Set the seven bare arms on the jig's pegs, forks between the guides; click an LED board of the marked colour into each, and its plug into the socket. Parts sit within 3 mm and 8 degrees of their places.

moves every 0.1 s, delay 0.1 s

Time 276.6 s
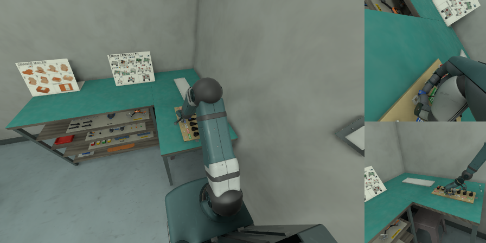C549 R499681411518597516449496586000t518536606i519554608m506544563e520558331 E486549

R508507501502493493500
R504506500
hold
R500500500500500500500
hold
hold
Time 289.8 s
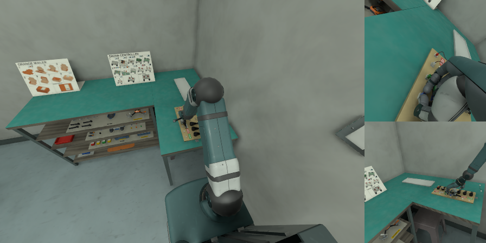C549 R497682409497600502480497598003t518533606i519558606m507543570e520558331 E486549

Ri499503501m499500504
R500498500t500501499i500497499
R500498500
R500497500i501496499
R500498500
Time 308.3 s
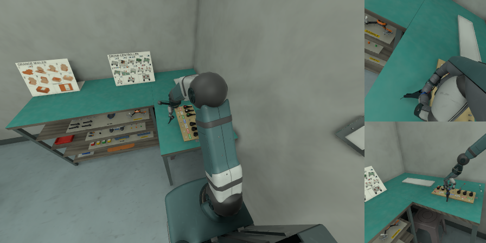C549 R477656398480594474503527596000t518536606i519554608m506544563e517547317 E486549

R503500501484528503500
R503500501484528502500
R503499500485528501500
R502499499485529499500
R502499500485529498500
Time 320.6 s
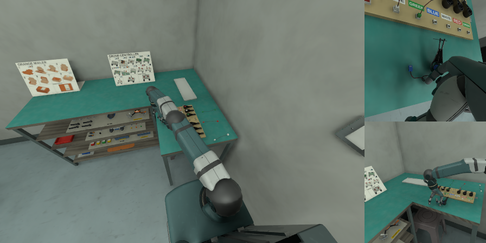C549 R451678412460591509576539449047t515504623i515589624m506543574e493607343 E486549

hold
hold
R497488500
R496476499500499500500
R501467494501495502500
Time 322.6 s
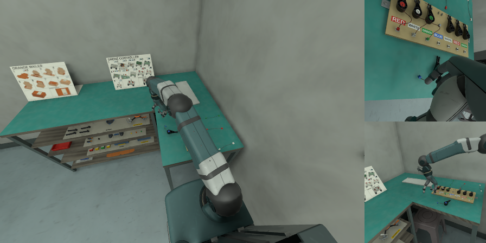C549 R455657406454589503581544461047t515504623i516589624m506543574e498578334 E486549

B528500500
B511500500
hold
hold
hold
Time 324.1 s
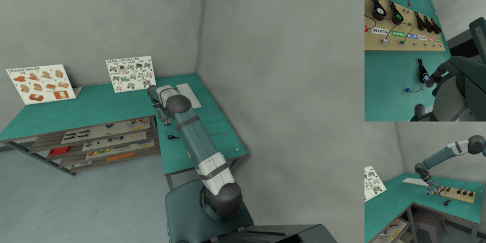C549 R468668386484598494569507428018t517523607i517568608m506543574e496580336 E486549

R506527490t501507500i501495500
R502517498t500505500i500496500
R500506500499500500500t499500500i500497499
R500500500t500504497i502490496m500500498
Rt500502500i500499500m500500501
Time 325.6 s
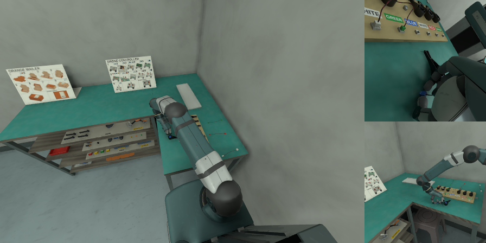C549 R469686384491599494564501423005t517532606i518562608m506543574e493591340 E486549

hold
hold
R501500500500500500500t500505500i500495500
R501500501
Ri500495500
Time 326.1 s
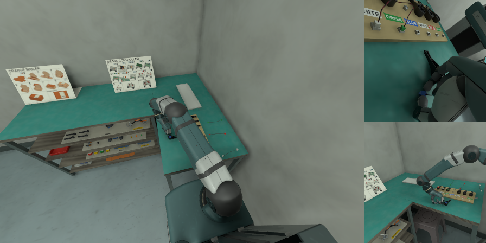C549 R469686384491599494564501423001t517535606i518559608m506543574e493591340 E486549

Rt500497500i500495500
Ri500495500
Rt500498500i500499500
Rt501503499i501498498m500500499
Rt501507498i501496497m500500497
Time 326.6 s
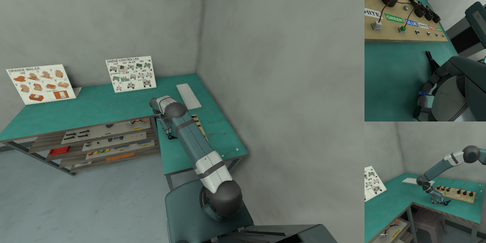C549 R469686384491599494564501423001t517533606i519555608m506543574e493591340 E486549

R500499499t501507497i501495497
R498495499m500500497
R497491498500498501500i501495498m500500497
R496490498500494504500m500500497
R497492498500490508500m500500497
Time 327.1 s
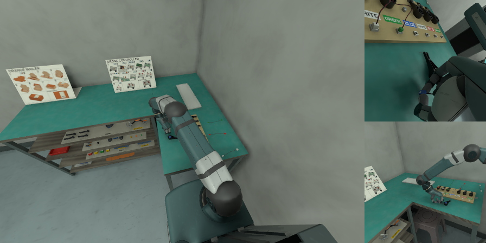C549 R468683383488599493567503425000t518536605i519554608m506543569e493588339 E486549

R497494498500489508500t500505498m500500497
R498496499500491507500
R498497499500491507500m500500497
R498498499500491507500
R498497499501491507500
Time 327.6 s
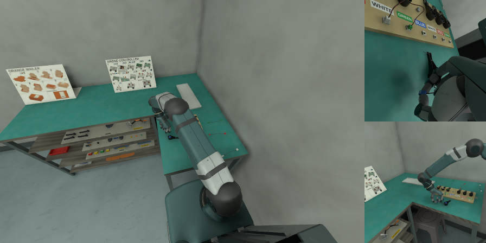C549 R466681382476597490578513438000t517536606i520554608m506544565e495582337 E486549

R498498498502491507500m500501498
R498498498502491507500
R498498498502490507500
R498497498502489508500
R498498498503489508500
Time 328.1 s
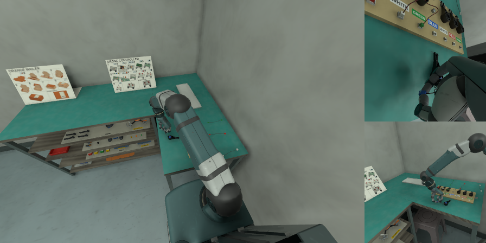C549 R465680381466593488584524452000t517536606i520554608m506544563e496577334 E486549

R498498498503489508500
R497498498503489507500
R497498498504489507500
R498499498504488508500
R498499497504487508500
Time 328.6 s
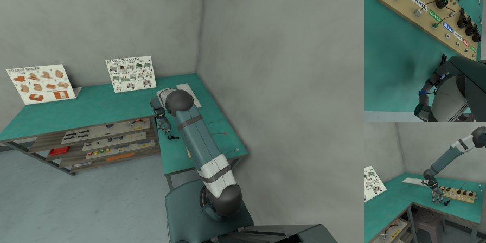C549 R463679380456589485588539472000t517536606i520554608m506544563e498570331 E486549

R498499498505488507500
R498499497505488507500
R498499497506487507500
R498500497506486507500
R498499497506486507500
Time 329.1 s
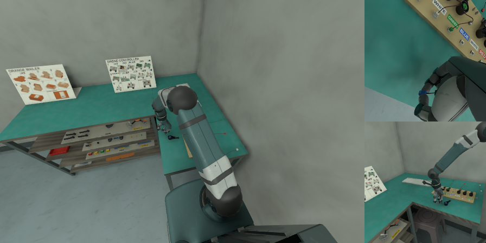C549 R462679378448583481585553500000t517536606i520554608m506544563e500563327 E486549

R498499497507487506500
R498500497507487506500
R498500497507486506500
R499500497508486505500
R499500497508486505500
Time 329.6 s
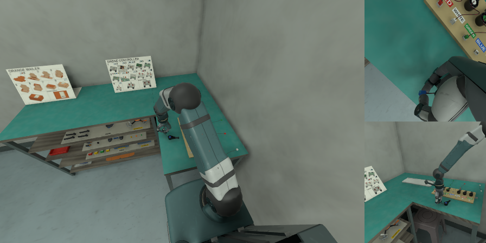C549 R460678377444580478575560528000t517536606i520554608m506544563e503558323 E486549

R499500496508486504500
R498501496508486504500
R498501497509486504500
R499501497509487503500
R499500497509487503500
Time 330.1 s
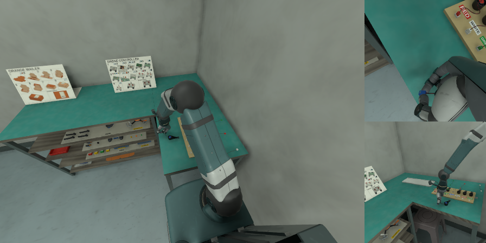C549 R460679375444579476560559554000t517536606i520554608m506544563e504554320 E486549

R499500496509487503500
R499501496509486502500
R499501497509487501500
R499501497509487501500
R499501497509487501500
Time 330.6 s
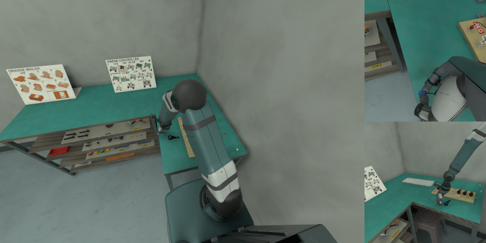C549 R459679373448582476542550576000t517536606i520554608m506544563e505552318 E486549

R499501496509487501500
R499501496509488500500
R500501496509488500500
R500502497509489500500
R499502496509489499500
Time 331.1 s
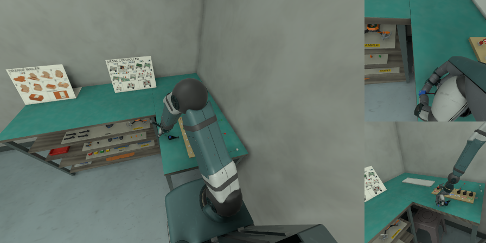C549 R459680371453585478523536591000t517536606i520554608m506544563e505551317 E486549

R499502497508489499500
R499502497508490499500
R500502497508490498500
R500502496507490498500
R500501498505494499500
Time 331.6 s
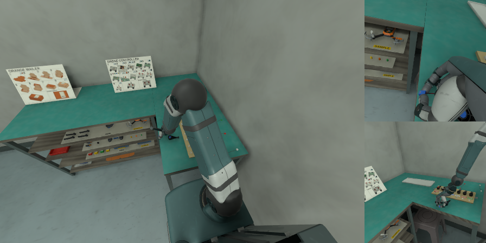C549 R459681370459590483506521598000t517536606i520554608m506544563e505551317 E486549

R500500499
hold
hold
R500501499502497499500
R500502498505493498500
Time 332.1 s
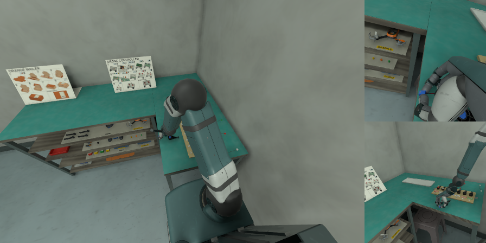C549 R459681370460590484503518598000t517536606i520554608m506544563e505551317 E486549

R500503497507491498500
R500503497507491497500
R500504497508489496500
R500506496510487495500
R500508498510488495500
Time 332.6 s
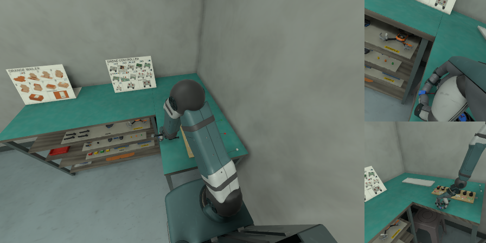C549 R460683369467594490486506599000t517536606i520554608m506544563e504552317 E486549

R500509499508490496500
R500506500505494497500
hold
R499500500500500500500
hold
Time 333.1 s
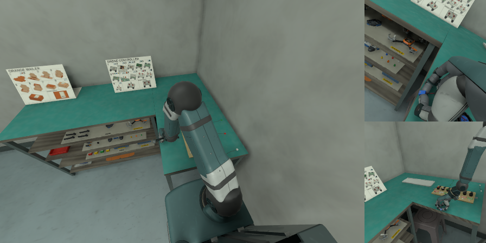C549 R460686368473596495474497597000t517536606i520554608m506544563e502555319 E486549

Rt501504498i500496498
Rt500501499i500499499
Rt500499500i500501500
Rt500497500i500503500
Rt500495500i500505500
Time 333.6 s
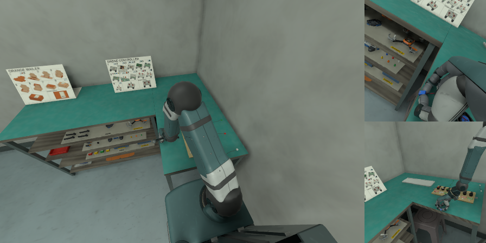C549 R460686368473596495475498597000t517535606i519556608m506544563e502555319 E486549

Rt499487500i499516499m500499505
Rt499489502i498513500m500500506
Rt500494501m500501507
Ri499502500m500500506
Rm500499505
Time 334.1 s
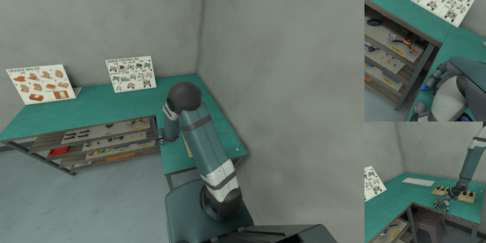C549 R460686368473596495475498597018t517523607i517570608m506545569e502555319 E486549

hold
Rm500500502
hold
R499498499
R497496499500499500500
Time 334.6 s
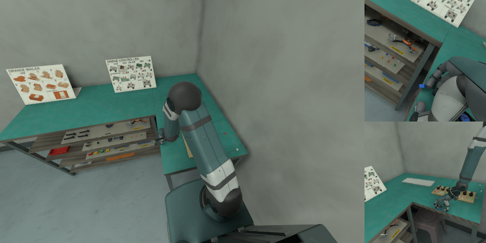C549 R460686368473596495475498597017t517524607i517569608m506544574e502555319 E486549

R495492499
R494490499500499500500
R494488498500499500500
R494486498500498500500
R495484499
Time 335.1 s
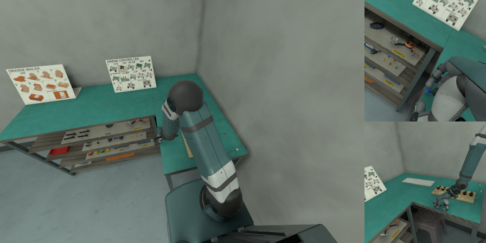C549 R457681368473596495473498596017t517524607i517569608m506544574e503552316 E486549

R497484499
R499490499
hold
hold
hold
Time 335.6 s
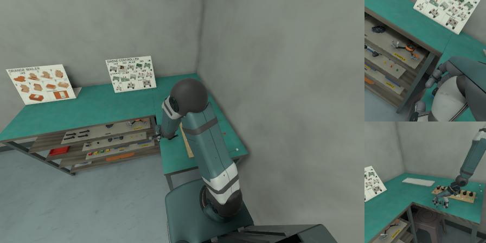C549 R456676367473596494472498596017t517524607i517569608m506544574e505548312 E486549

hold
hold
hold
R501487501
R505475501500500499500
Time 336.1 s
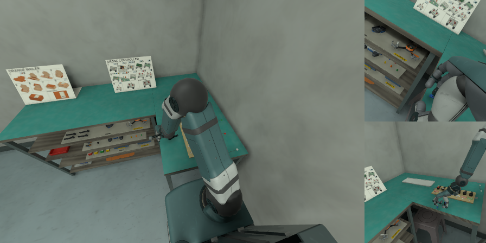C549 R456676367473596494472498596017t517524607i517569608m506544574e505548312 E486549

R518472503500501498500
R531477506500502496500
R540484507500502494500
R544488506500502494500
R540491504500502494500
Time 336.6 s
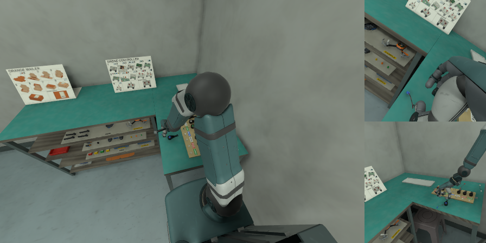C549 R472664370480598496475499597017t517524607i517569608m506544574e517540303 E486549

R532493503500502495500
R519496502
hold
R502500501
hold
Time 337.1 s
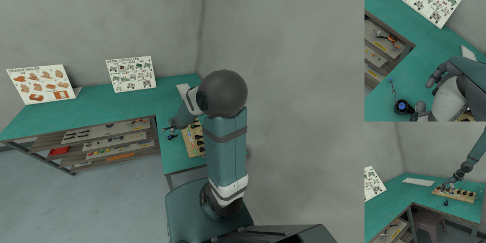C549 R481662371484599496477500597017t517524607i517569608m506544574e521538301 E486549

hold
hold
R496508500500502503500t500505500i500495500
R491517499500505506500
R488524498500506508500i500495500
R487526498500506508500i500496500
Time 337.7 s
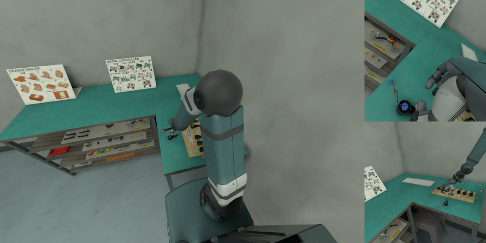C549 R479665371480598497480499598012t517527607i517566608m506544574e518539304 E486549

R487526498500507509500t500502500
R487526498500507509500i500498500
R491523497500504507500t500503500
R495518498500502504500t501502498i501496498
R498514499t500502500i500499500
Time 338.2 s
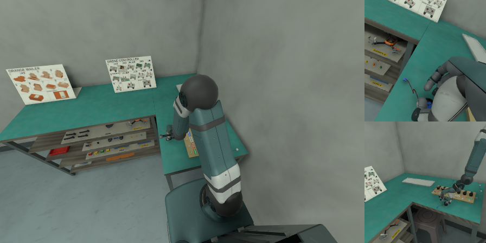C549 R472679369466594499491498600007t517531607i518562608m506544574e510548315 E486549

R499511500t501503499i501496499m500500499
R500507500500500500500t500499501i500501501m500500501
Rt500499500
Rm500500501
hold
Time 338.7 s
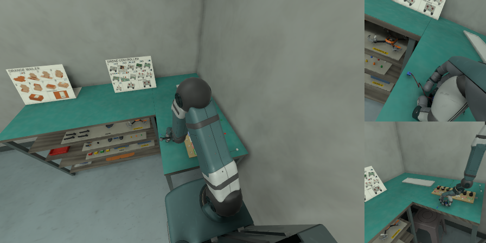C549 R471683369465594499492497600005t518532606i518561608m506544575e508552319 E486549

Rt500505500i500495500
hold
Ri500495500
Ri501495500
Rt500501500i501495500
Rt500501500i501495500
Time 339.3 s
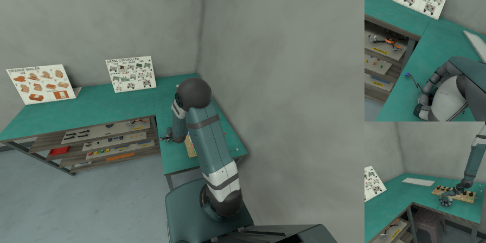C549 R472683369465594499492497600000t518537606i519556608m507544575e508552319 E486549

Rt500497500i501495499
Ri500495499
Rt500501499i500499499
Rt500505499i500499499m500500497
Ri500499499
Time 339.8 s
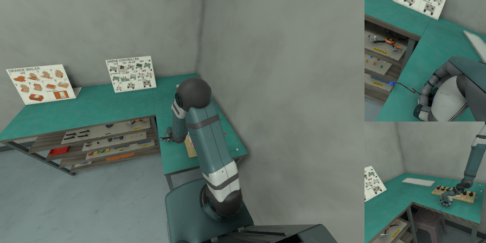C549 R472683369465594499492497600000t518535606i519549607m507544575e508552319 E486549

Rm500500497
Rt500503499m500500497
Ri500498499m500500497
Rm500500497
Rm500500497
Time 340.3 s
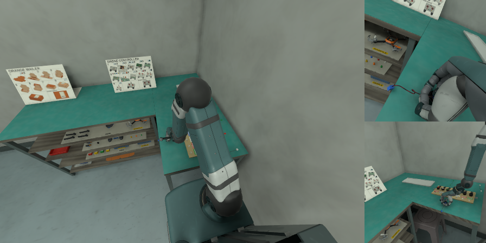C549 R472683369465594499492497600000t517538606i519550608m507544569e508552319 E486549

Rm500500497
R500500500500499499500i501497498
R501500499501494494500
R501499499501489490500
R501499498501488489500t500503499
R501499498502489491500
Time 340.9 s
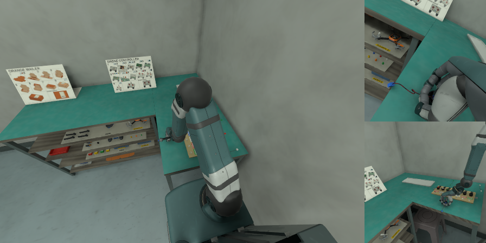C549 R472683369472596498483497599000t518538606i520550607m507544566e508551318 E486549

R501500499502491492500
R501500499502491493500
R501499499502491493500
R502499499503491493500
R502500499503491493500
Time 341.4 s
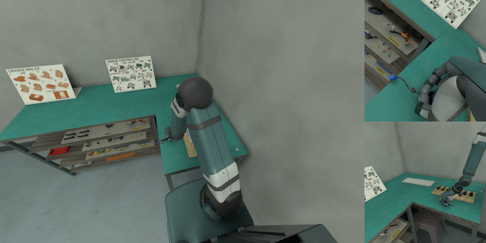C549 R473683368488599498464497593000t518539606i520550607m507544566e509550317 E486549

R501500499503490493500
R501499498504488492500
R502499498505487491500
R502500498504489493500
R502500499503492495500
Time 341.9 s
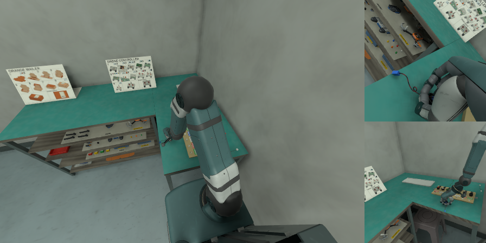C549 R475683368501600504447497585000t518539606i520550607m507544566e509549316 E486549

R501500500502495497500
hold
hold
hold
hold
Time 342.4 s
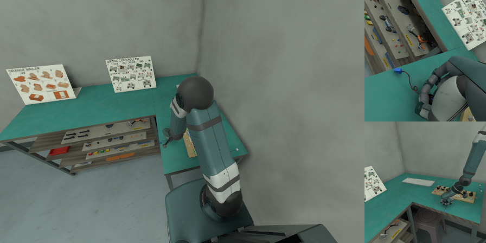C549 R475683368506600508440497580000t518539606i520550607m507544566e509549316 E486549

Ri500498499
Rt500498500i499504500m500500502
Rt500492501i498513501m500500506
Rt500488501i498517500m499499507
Rm499500506
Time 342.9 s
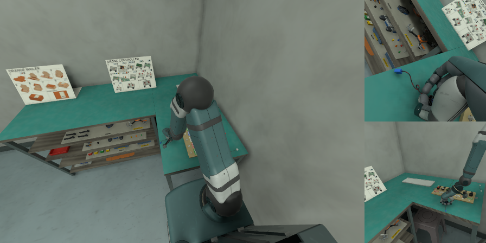C549 R475683368506600507440497580001t518535607i519557608m507544570e509549316 E486549

Ri499507500
Rt499498499
Rt500499499
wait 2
R500494500
R501488500
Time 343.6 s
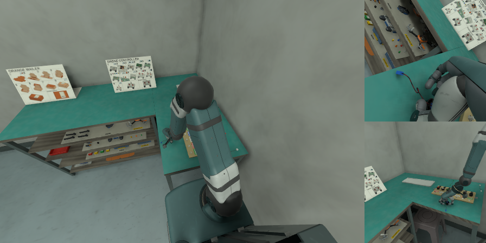C549 R475683368506600507440497580014t517526606i517567608m506544574e509549316 E486549

R502480500499502501500
R504474502498506503500
R510468505495513507500
R515466507493520510500
R515470507493520510500
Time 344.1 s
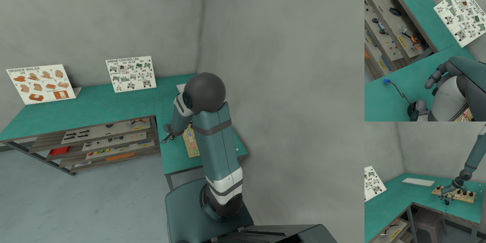C549 R477672369501600504448498586014t518526606i517567608m506544574e515542308 E486549

R512477506495516508500
R508487504497509504500
hold
R501500501500501500500
R500500500
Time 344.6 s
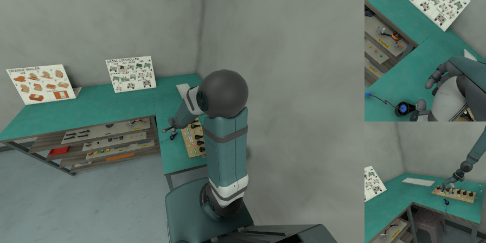C549 R482662371490599497470500595014t518526606i517567608m506544574e521538301 E486549

R500500500500500500500
hold
Rt500497504i499504505
Rt500488514i497515515
Rt499474518i497529516
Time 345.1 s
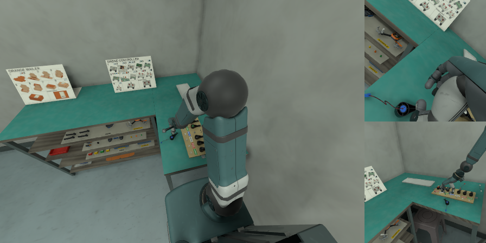C549 R482662371490599497470500595015t518526607i517568609m506544574e521538301 E486549

Rt500469513i499532509
Rt500473504
Rt498485499i501510499
hold
Rt498498499
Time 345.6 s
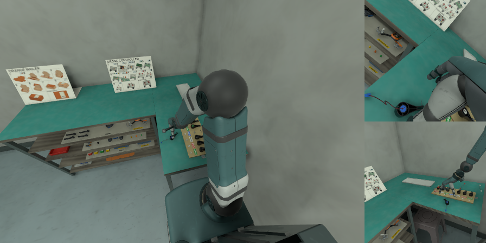C549 R482662371490599497470500595070t516489623i515606624m506544574e521538301 E486549

R500500500500499499500t499506501i500495501
R500500500502494496500t500513501i500487501
R500499499504488492500t500516501i500487501
R500499499506483489500t500513500
R500499498507481488500t500512500i500492499
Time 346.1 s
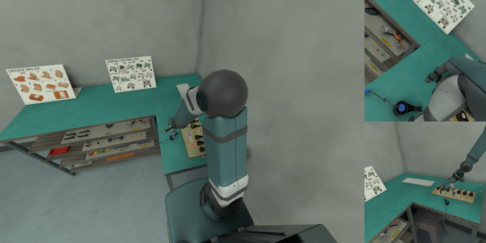C549 R482662371498600500459499591049t515502625i515591626m506544574e521538300 E486549

R500500498506482489500t500513500i500490500
R500500499505485490500t500513500i500489500
R500500500503491494500t500510500i500488500
Rt501509499i501489499m500500499
Rt500501500i500496500m501500500
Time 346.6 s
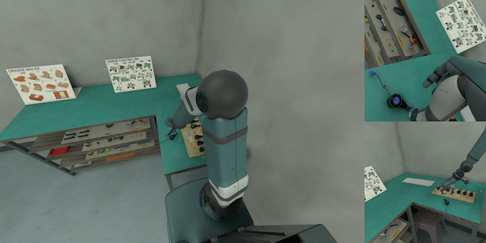C549 R483662371512599510437500578027t515518624i515578626m506544574e520537300 E486549

Rt500505499i500492499
R500502499t499498500i499500500m500500501
R498513498i500501500
R497525497499499500500
R496533497
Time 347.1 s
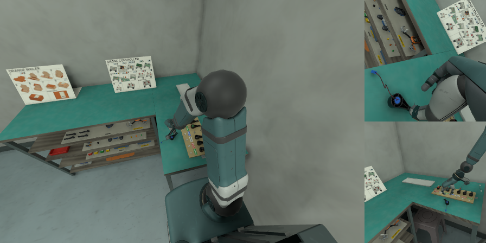C549 R482665370512599510437500578022t515521624i515572625m506544575e518540304 E486549

R496534497500499500500
R497530498
R499523499
R500513500
hold
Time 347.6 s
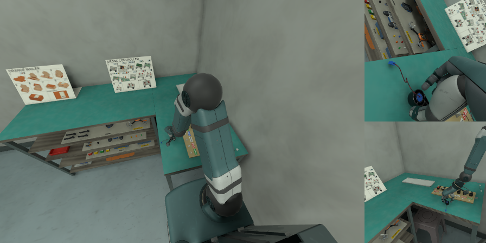C549 R481680369512599510436501577023t515520624i516573625m506544575e512547314 E486549

hold
hold
Rt500504500i499496500
hold
Rt500504500i500495500
Rt500504500i500495500
